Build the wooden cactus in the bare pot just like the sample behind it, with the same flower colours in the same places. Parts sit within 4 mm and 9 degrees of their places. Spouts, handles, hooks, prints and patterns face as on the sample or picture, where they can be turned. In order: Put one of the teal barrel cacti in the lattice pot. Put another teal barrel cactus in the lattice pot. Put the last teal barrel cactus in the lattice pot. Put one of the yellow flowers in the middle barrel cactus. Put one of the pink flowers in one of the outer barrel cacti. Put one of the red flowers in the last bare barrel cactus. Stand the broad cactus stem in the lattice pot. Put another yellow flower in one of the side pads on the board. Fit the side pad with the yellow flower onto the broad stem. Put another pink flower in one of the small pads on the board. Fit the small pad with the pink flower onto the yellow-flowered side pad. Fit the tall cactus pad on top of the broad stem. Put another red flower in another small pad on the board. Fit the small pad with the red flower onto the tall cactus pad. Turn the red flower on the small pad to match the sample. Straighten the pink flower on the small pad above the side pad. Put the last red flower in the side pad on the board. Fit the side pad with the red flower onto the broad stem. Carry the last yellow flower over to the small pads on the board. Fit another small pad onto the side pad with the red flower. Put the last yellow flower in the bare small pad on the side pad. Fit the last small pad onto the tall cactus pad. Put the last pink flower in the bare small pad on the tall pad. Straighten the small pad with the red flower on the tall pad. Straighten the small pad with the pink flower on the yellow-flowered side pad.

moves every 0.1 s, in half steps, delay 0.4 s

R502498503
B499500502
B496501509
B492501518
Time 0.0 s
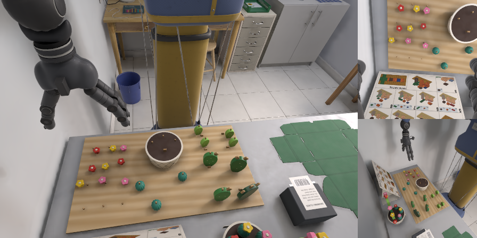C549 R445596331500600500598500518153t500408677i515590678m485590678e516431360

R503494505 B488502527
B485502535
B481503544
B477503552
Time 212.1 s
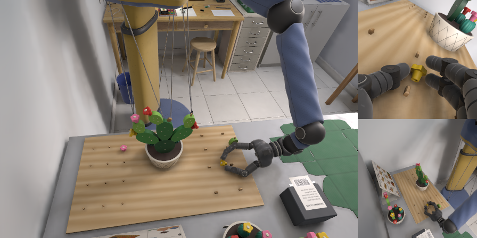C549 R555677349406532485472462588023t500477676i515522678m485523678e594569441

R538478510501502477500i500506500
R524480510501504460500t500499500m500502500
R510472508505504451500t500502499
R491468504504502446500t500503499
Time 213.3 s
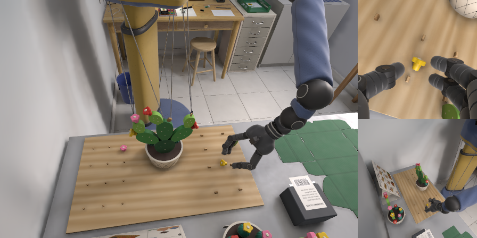C549 R558669350444583491458481589038t500469676i515529678m485529678e607548458

R474504498506506459500
R487518499503504473500e470494426
R497516502503502486500
R499504503
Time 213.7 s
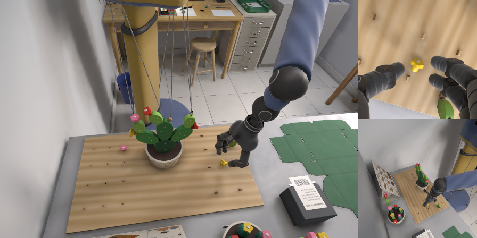C549 R551666350484599497456495590038t500469676i515529678m485529678e607537445

hold
hold
R497512502
R495528503
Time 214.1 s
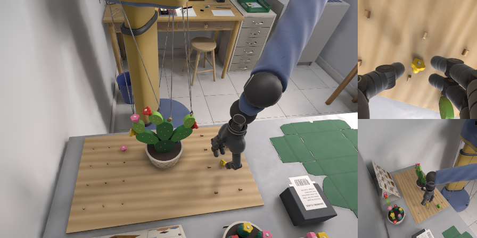C549 R549669349500600500458500591038t500469676i515529678m485529678e602533431

R495534503
R497530502
R496522505
R498512504
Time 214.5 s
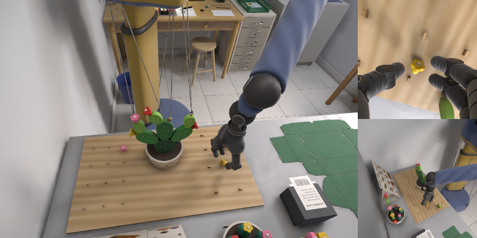C549 R549671349501600500458500591038t500469676i515529678m485529678e602534430

R499502503
R498498501500502500500
hold
hold
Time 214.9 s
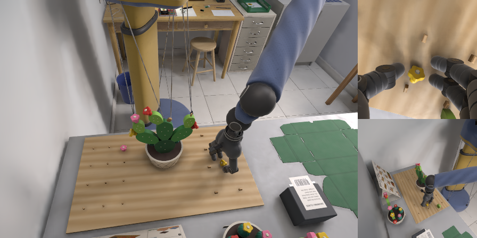C549 R548677350501600500458500591038t500469676i515529678m485529678e601539430

Rt500504500i500496500m500496500
Rt500505500i500495500m500495500
Rt500505500i500495500m500495500
Rt500505500i500495500m500495500
Rt500505500i500495500m500495500
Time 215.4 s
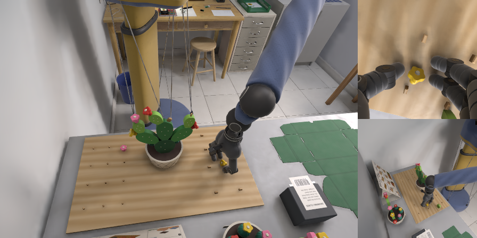C549 R548678350501600500459500591038t500469676i515529678m485529678e600540430

Rt500505500i500495500m500495500
Rt500505500i500495500m500495500
Rt500499500i500495500m500500499
Ri500495500
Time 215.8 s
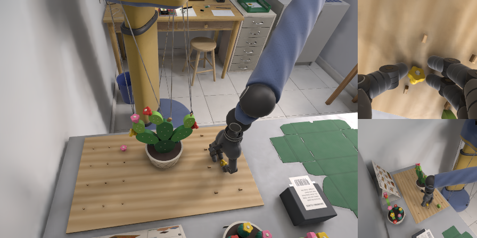C549 R548678350501600500459500591027t500475676i515524678m485524678e600540430

Ri500495500
Ri500495500
Ri500495500m500501501
Ri500495500
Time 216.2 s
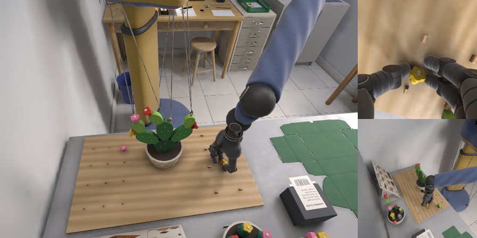C549 R548678349501600500459500591020t500478677i515518678m485522679e600539430

Ri500494500
Rt500504499i500498499m500497499
Rt500508498i500496498m500494498
Rt500505500i500499500m500494500
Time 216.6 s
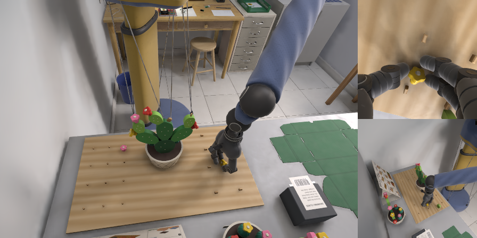C549 R548678350501600500459500591019t500476677i515513678m485522678e600540430

Rt500501500i500499500m500498500
Rt500503498i500497499m500494498
Rt500507497i500494498m500492497
Ri500495498
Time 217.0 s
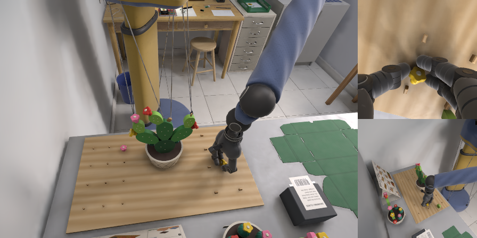C549 R548678350501600500459500591014t500479676i515507677m485522678e600540430

Rt500507498i500496499
Rt500507498m500492497
hold
Rm500490497
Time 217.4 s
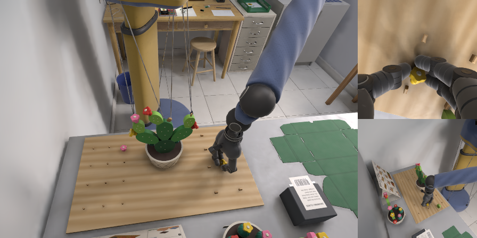C549 R548678350501600500459500591011t500479676i515504677m485522678e600540430

R499494503
R499482503499500503500
R499470503498498508500
R502470503497496524500
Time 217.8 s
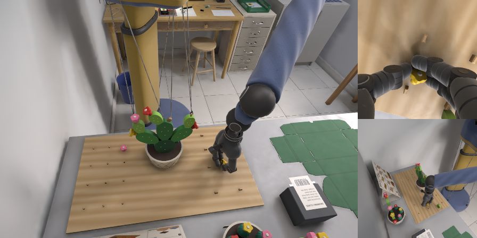C549 R548678350501600500459500591009t500481676i515500676m485522678e600540430

R505480507494496541500
R508484504493494549500
R508486504492494552500
R509488503492494552500
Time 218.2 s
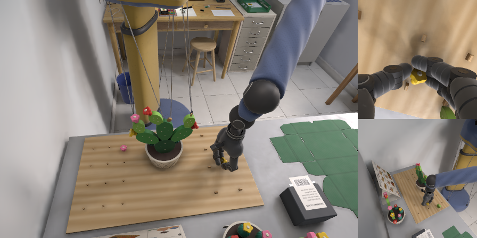C549 R548674350496600500458499591008t500480676i515500676m485522678e602538432

R509490503492494552500
R512492504493494553500
R515494504495496552500
R515496504495496552500
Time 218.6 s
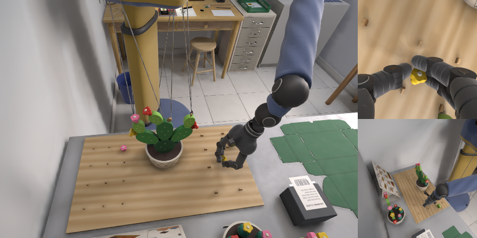C549 R549671350463593495457488590008t500480676i515500676m485522678e606543449

R511498502495496552500
R508508504497496551500
R504514502495496549500
R499520503496496537500
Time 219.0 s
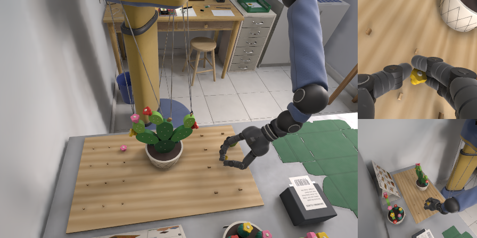C549 R551669350432572490461476589008t500480676i515500676m485522678e606553458

R497522502499498520500
R498512504498500508500
R498502504
hold
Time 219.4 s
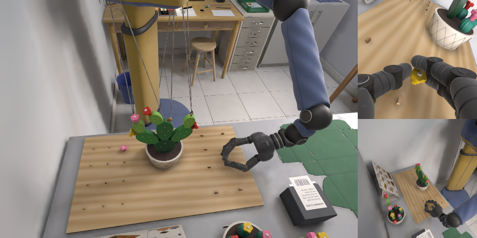C549 R553670350411543486469466589008t500480676i515500676m485522678e601563453

hold
R496508501502500499500
R494518499
R494518499
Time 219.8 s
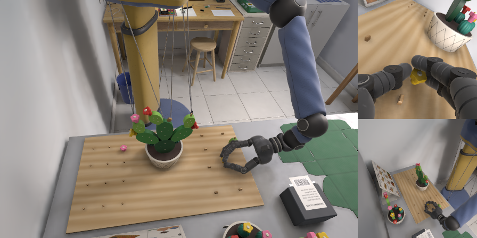C549 R553673350408537485471465589008t500480676i515500676m485522678e598567448

R497508502
R498500504
Ri500499499
R499496503t500503499i500501500m500498500
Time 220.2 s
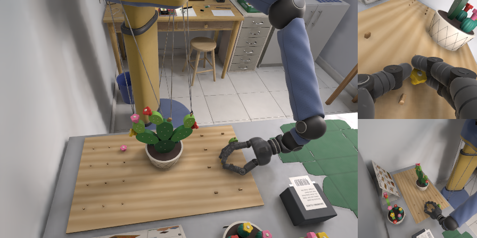C549 R552676349409538485471464589008t500480676i515500676m485522678e596567447

Rt500504499i500499500m500499500
Rt500500502i500506502m500500502
Rt500491502i500518502m500508502
Rt500482502i500525502m500516502
